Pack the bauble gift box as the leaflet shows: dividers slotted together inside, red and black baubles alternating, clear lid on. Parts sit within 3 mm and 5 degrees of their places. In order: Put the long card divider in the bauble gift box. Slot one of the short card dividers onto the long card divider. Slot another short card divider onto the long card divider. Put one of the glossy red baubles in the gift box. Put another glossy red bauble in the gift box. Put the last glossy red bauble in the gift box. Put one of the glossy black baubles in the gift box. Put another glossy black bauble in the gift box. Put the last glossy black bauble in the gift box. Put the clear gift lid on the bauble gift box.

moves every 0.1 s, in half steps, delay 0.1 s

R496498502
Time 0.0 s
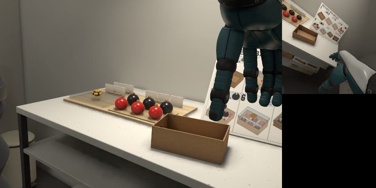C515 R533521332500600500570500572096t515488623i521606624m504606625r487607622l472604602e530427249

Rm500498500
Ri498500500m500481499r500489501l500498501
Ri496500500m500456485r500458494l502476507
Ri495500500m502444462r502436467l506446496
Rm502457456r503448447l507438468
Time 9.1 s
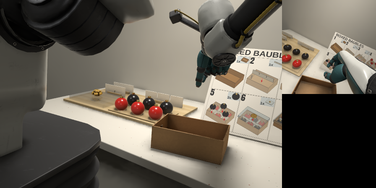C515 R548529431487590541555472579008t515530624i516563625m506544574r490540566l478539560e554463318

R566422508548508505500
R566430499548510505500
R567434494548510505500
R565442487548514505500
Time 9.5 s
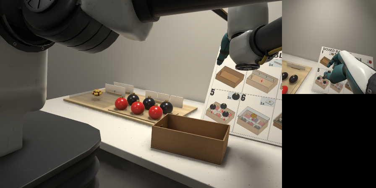C515 R562514432487571569561451562008t515530624i516563625m506544574r490540566l478539560e556487304

R566450485547516504500
R560460483545520505500
R555466487543522504500e464668513
R548470494540522508500
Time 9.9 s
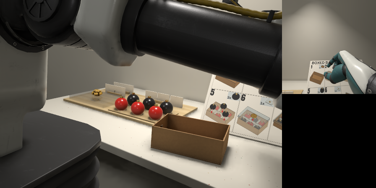C515 R575504429496546589569437535008t515530624i516563625m506544574r490540566l478539560e551517301

R544474498538524512500
R535478507535524514500
R527482516532526518500
R510482531529522524500
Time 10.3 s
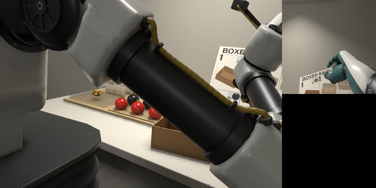C515 R584499430509523597579439508008t515530624i516563625m506544574r490540566l478539560e541547317

R489482550522516528500
R470480561516508530500
R449478581507498531500
R431476597499488529500
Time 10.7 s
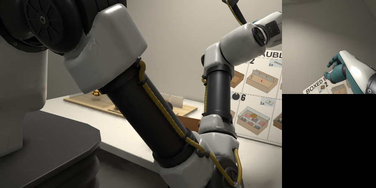C515 R580495442511513598590457496008t515530624i516563625m506544574r490540566l478539560e524562353

R417478609492480521500
R411484610486474516500
R411490607482472509500
R413498609476470503500
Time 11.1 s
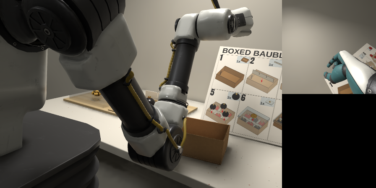C515 R562493465493522597594468514008t515530624i516563625m506544574r490540566l478539560e507556383

R415512610471468499500
R420526609469468496500
R432548602464470492500
R446568595461472491500
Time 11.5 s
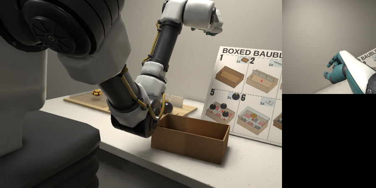C515 R546499487474543586587472540008t515530624i516563625m506544574r490540566l478539560e498546398

R464588582459476490500
R474604571458480489500
R477618557458480489500
R476622548459478490500
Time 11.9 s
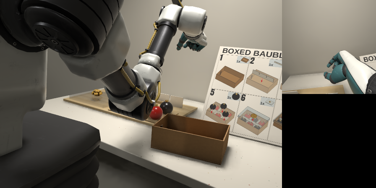C515 R539521502465568565577482561008t515530624i516563625m506544574r490540566l478539560e497539403

R471624537460478492500
R468622527462480493500
R470606516470484493500
R476586510480488494500
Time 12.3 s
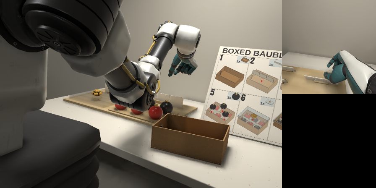C515 R534547508460583539567497575008t515530624i516563625m506544574r490540566l478539560e497535406

R482560504489492497500
R487540501494496499500
R493518500
R496504500
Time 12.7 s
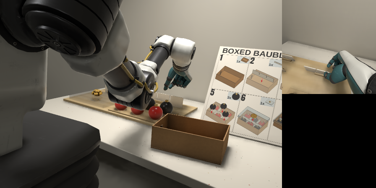C515 R531557508460586533563500577008t515530624i516563625m506544574r490540566l478539560e496535406

hold
R497496499
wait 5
R498496497
hold
hold
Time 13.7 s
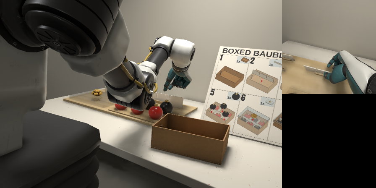C515 R531557508460586533564500577008t515530624i516563625m506544574r490540566l478539560e496535406

hold
R495510503
R488524507
R485532510
R485528510
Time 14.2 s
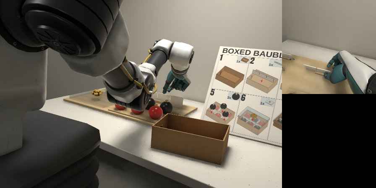C515 R530562510460586533564500577008t515530624i516563625m506544574r490540566l478539560e495536406

R486522508
R489514505
R492504503
hold
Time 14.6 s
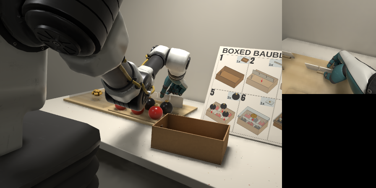C515 R528565511460586533564500577008t515530624i516563625m506544574r490540566l478539560e494536406

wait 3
R497498499t500506500i500497500
hold
Ri500496500
R497496499t500505500i500496500
